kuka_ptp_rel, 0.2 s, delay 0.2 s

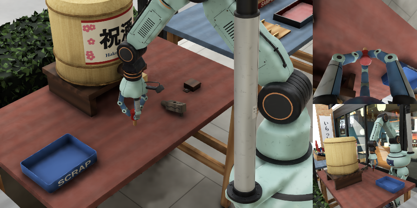R joints -20 32 107 -5 34 -74, 434 166 91, -1 0 -100, -14 99 0, 17, tips 0 -15 145, 15 9 146, -15 9 146. Torso joints 278. Base. Camera -586 887 1048, 63 -50 -59, -63 -78 0

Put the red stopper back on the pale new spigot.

PTP_REL {A1 0.71, A2 -3.63, A3 -2.39, A4 0.53, A5 5.99, A6 -1.35}
GRIP(2.8)
